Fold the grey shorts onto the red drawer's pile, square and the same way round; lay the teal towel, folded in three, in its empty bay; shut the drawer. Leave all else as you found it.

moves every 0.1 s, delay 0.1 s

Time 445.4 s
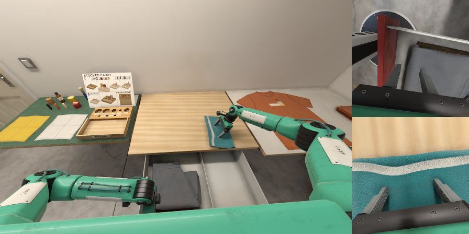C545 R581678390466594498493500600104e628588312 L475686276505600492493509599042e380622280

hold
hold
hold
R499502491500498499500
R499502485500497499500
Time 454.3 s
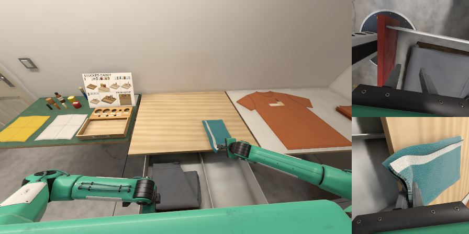C545 R584677358496582557494443582009e651599270 L475687276505600491493509599042e380622281

R500466492493500500500
R500465488492500500500
R500465482491500499500
R501469477490500499500
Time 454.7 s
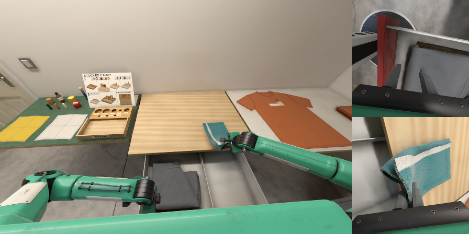C545 R584662355496587548494451587009e654591270 L475687276505600491493509599042e380622281

R501477472490500499500
R501490468491500499500
R502503464491500500500
R503513462492500500500
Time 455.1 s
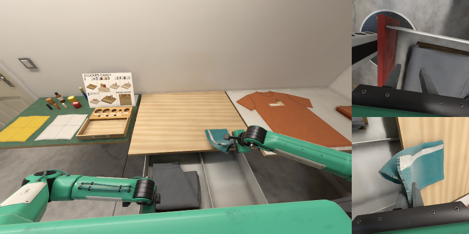C545 R585653344498593537493463593009e657584268 L475687276505600491493509599042e380622281

R502518463493500499500
R501522465494500499500
R501524469494500500500
R501527472495500500500
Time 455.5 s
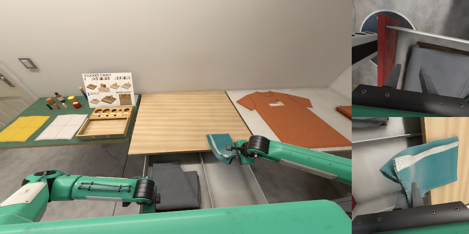C545 R586661330498596527493473596009e659581263 L475686276505600491493509599042e380622281

R501530473496500500500
R501532474496500499500
R501533475496500499500
R501534475496500500500
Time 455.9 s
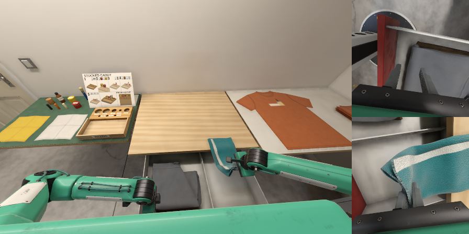C545 R586673318498598521493478597009e659583261 L475686276505600491493509599042e380622281

R501534475496500500500e497510499
R501533475495500499500
R501532475494500499500
R501533474492500500500
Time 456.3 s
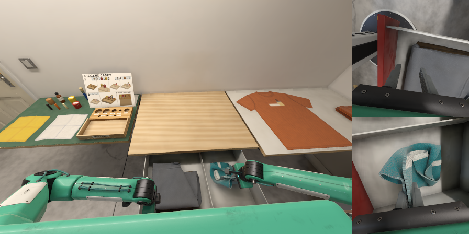C545 R587688309499599516493484598009e658589260 L475687276505600492493509599042e380622281

R501532474491500500500
R501529476491500499500
R501526479491500499500
R500522482491500499500
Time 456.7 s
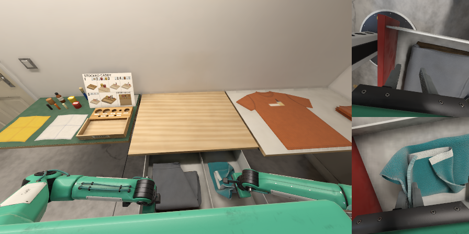C545 R588702298500600505493495600009e656595260 L475687276505600491493509599042e380622281

R500518484491500499500
R500515486492500499500
R501513487492500500500
R500510488492500500500
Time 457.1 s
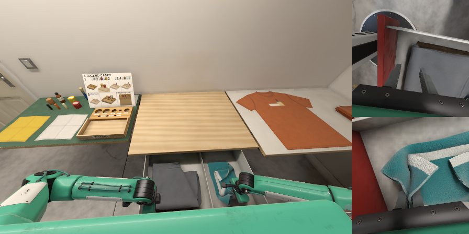C545 R588711292501600492493508599009e653600261 L475687276505600491493509599042e380622281

R500508491493500499500
R500504495495500499500
hold
hold
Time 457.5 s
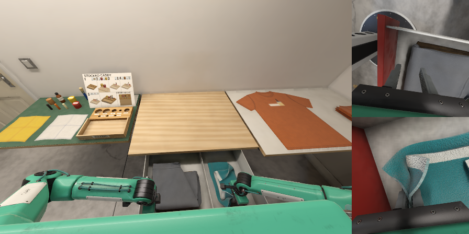C545 R589715288501599483493517598009e651603262 L475687276505600491493509599042e380622281

hold
hold
R499489507505500501500
R498480515510500501500
R498475519512500500500
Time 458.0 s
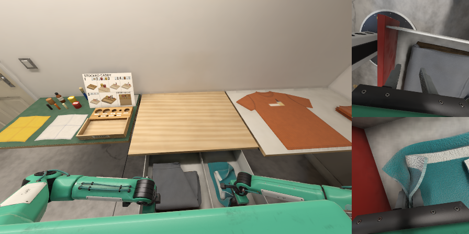C545 R589713289501599486493515599009e652602261 L475687276505600491493509599042e380622281

R498475520511500500500
R498473522510500501500
R498473523510500501500
R498472524510500501500
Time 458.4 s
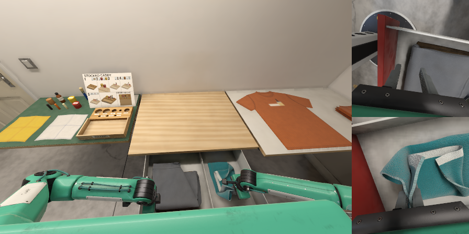C545 R588703298500600501493499600009e655596260 L475687276505600491493509599042e380622281

R498471525509500501500
R498470526508500500500
R497468528507500500500
R497464532505500500500
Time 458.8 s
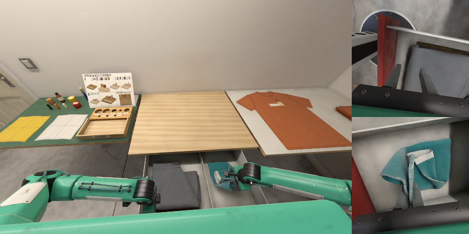C545 R587691309499599514493486599009e657591260 L475687276505600491493509599042e380622281

R498460535504500500500
R497460535503500500500
R497463532e499493513
R497469527
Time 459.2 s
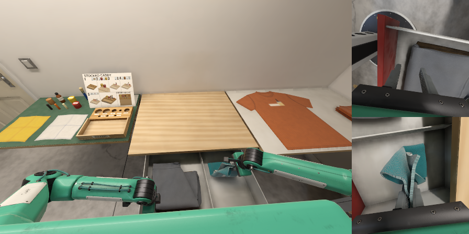C545 R586675323499598519493481598009e658587263 L475687276505600491493509599042e380622281

R498474522
R498478518499500500500
R498481515498500500500
R498485511497500500500
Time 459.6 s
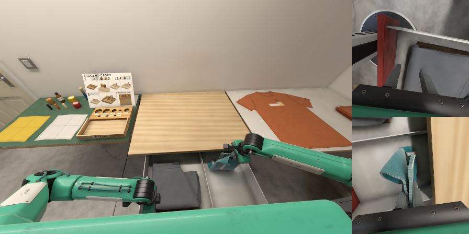C545 R586664333499598519493481598009e657585268 L475687276505600492493509599042e380622281

R498489507496500500500
R499493504
hold
hold
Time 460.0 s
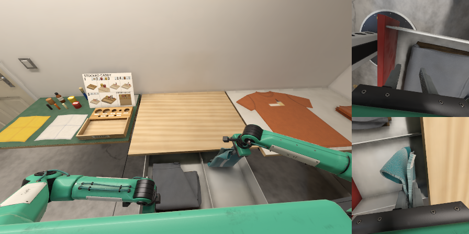C545 R585660337499599514493486599009e656586271 L475687276505600491493509599042e380622280

hold
hold
hold
hold
